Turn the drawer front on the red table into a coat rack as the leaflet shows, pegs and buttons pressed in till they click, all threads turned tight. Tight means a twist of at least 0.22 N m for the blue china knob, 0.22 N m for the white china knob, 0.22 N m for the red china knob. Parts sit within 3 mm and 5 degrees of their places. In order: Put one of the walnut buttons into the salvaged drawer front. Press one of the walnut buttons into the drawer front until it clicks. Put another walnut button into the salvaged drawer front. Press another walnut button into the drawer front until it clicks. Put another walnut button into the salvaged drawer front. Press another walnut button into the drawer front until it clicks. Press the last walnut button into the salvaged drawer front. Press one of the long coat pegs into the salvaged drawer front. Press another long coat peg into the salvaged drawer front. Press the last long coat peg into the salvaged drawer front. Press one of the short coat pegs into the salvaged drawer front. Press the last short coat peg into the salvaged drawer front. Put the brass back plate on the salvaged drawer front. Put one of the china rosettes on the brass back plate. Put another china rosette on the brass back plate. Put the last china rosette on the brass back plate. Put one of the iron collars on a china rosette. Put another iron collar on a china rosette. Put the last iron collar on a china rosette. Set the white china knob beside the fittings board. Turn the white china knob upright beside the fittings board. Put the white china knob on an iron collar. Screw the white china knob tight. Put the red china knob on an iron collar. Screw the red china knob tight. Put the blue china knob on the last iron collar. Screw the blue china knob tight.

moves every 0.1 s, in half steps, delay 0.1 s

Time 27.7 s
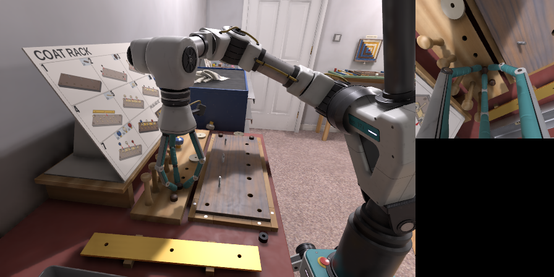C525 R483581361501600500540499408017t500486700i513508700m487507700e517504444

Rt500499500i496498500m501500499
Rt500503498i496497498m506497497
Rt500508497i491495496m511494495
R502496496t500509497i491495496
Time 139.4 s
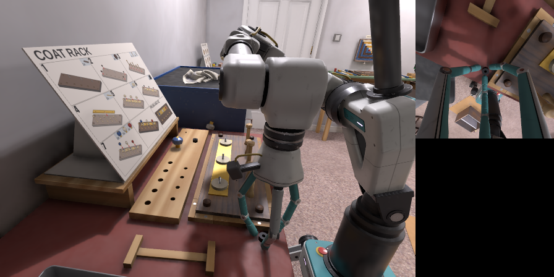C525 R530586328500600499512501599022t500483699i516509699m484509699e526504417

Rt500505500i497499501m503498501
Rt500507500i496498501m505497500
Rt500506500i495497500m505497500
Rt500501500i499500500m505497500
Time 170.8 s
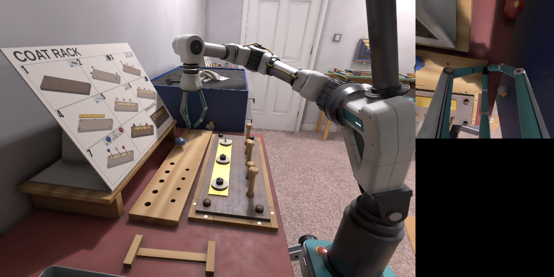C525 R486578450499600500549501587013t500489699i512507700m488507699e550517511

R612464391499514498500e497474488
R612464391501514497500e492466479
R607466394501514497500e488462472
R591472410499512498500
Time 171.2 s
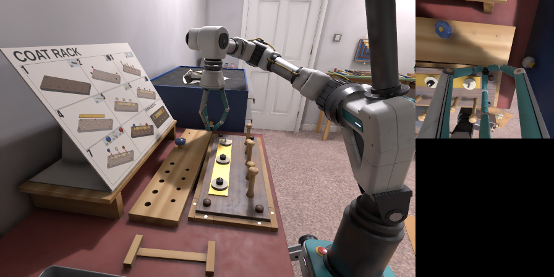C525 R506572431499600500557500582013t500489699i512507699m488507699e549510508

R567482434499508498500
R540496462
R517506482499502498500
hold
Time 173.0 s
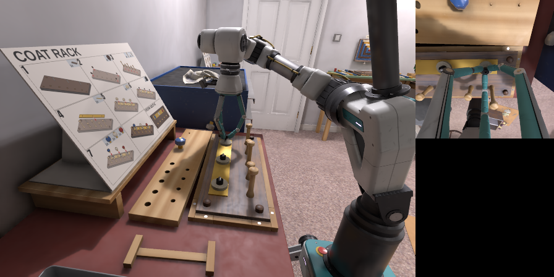C525 R514574422500600499560500580013t500489699i512507699m488507699e547509504

hold
hold
R502504499
R501508497
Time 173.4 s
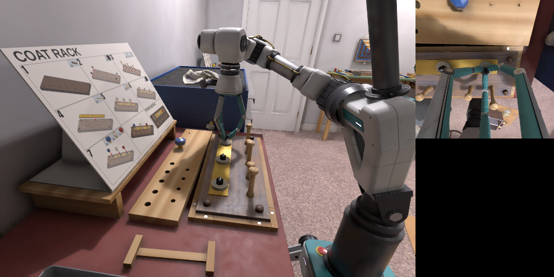C525 R514574422500600499560500580013t500489699i512507699m489508698e547509504

R501514497i490496496m507496498
R501512497
R501510497
R501508497t500503499i493496497m506497498
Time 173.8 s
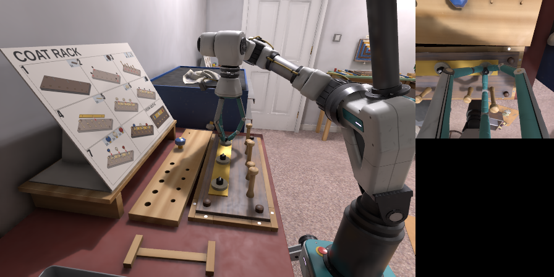C525 R514577422500600500560500580013t500489699i511507699m488507699e546511505

Rt500501500i498498500m502499500
Rt500499500i501500500m500501500
Rt500499500i501500500m499501500
Rt500498500i502501500m499501500
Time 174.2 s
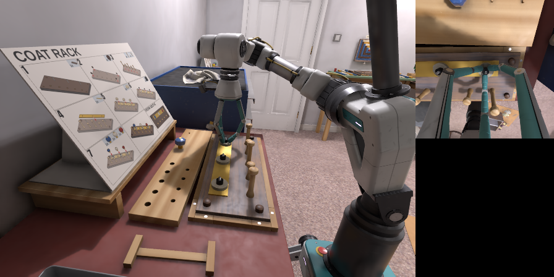C525 R514578422500600500560500580015t500488699i513508699m487508699e546511505

Rt500497500i502501500m498501500
Rt500494500i505502500m496503500
Rt500494500m495503500
Rm496502500
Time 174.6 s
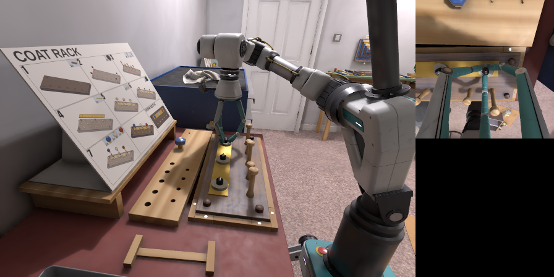C525 R514578422500600499560500580024t500483699i516509699m484510699e546511505

Rt500498500
hold
hold
R502474499
R502454503t500502500i498499500m502499500
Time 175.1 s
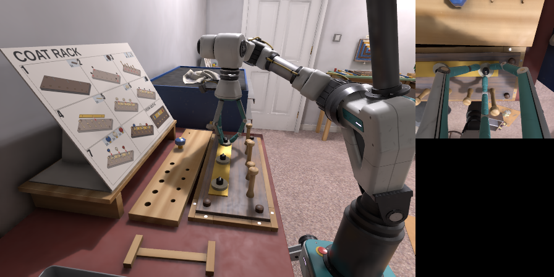C525 R514578422500600500560500580029t500480699i518510699m481511699e546511505

R497452525505494501500t500504500i496498500m504497500e517484509
R491468552514488503500e524486516
R485486572524478504500m504498500
R484494578531472505500t500503500i496497499m504497499
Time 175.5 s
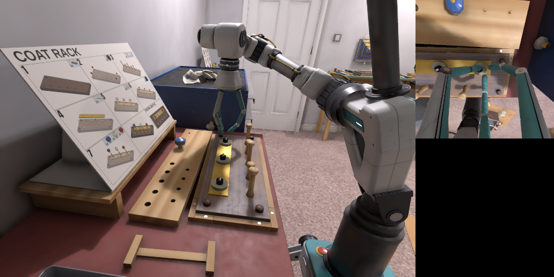C525 R512571430498600506554496584020t500484699i514508699m485509699e549508506

R483500576535468504500t500510497i487492495m513492495
R484500575537466503500t500502499i497498499m503498499e515478502
R485502577539466502500t500497501i504503502m497502502e520466498
R485502577538468501500e520472502
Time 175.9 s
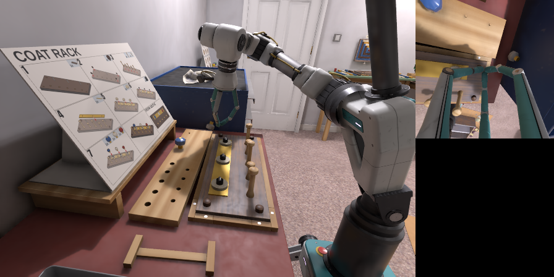C525 R509571444493597524539481590006t500489697i507504697m492504697e551506507

R484502575538468498500e516474500
R484504575537470496500e517472497
R485504568533474497500e515478498
R489504556527480498500e512492504
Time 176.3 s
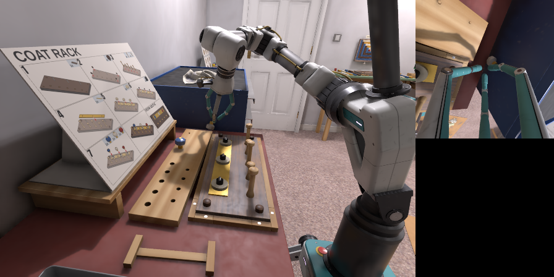C525 R505572459488589543521460589017t500485699i513508699m487507700e554500506

R494508536e506504506
R497508518
hold
hold
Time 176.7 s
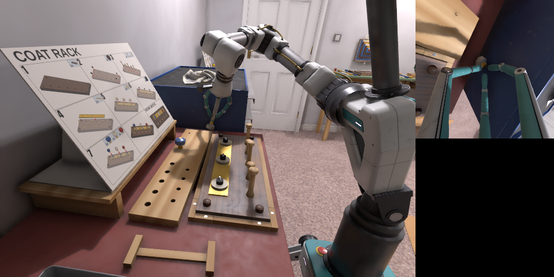C525 R504573466485585550515452586017t500485699i513508699m487507700e556498507

hold
R502498499
hold
R502500499502500499500
R501506502505500501500
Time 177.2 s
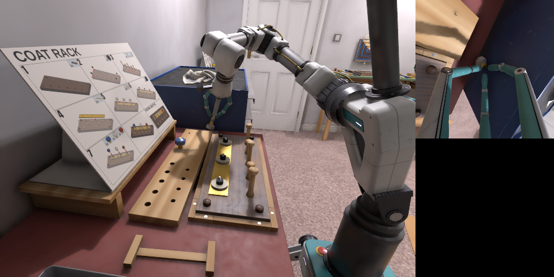C525 R504573466485585550515452586017t500485699i513508699m487507700e556499507

R500514504508500502500
R500518507507500503500
R498518508
R499516510
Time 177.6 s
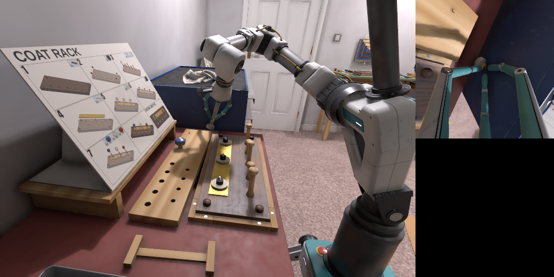C525 R503576467485583553515449585017t500485699i513508699m487507700e555499506

R499516510
R500514507
R499510505
hold
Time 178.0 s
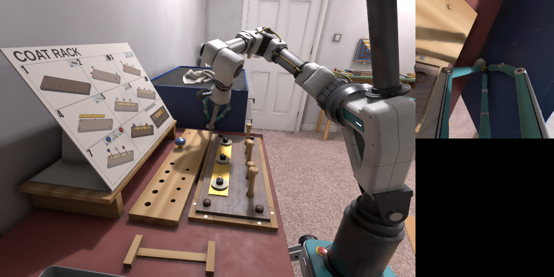C525 R503579469484583553515449585017t500485699i513508699m487507700e555501508

R501500502
R502500503491498501500t500499501
R502500503480498502500
R501500506472498503500t500498501
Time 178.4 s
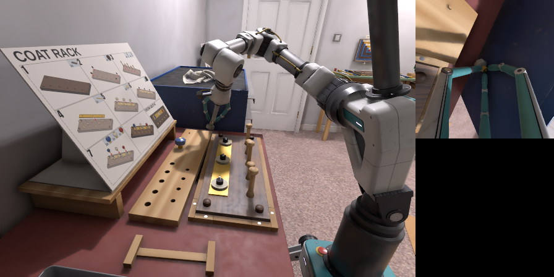C525 R503579469484586549515453587016t500486699i513508699m487507700e558503511

R500502504470496504500
R500502504470496504500t500496501
R501502502472496503500
Rt500495502
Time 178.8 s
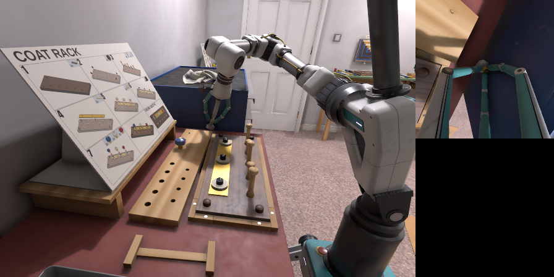C525 R503580469481593532514470594017t500486699i514508700m487507700e566508519

Rt500496501
Rm500502500
R501500497498500501500i499499500
Rt500506500i495497500m505499500
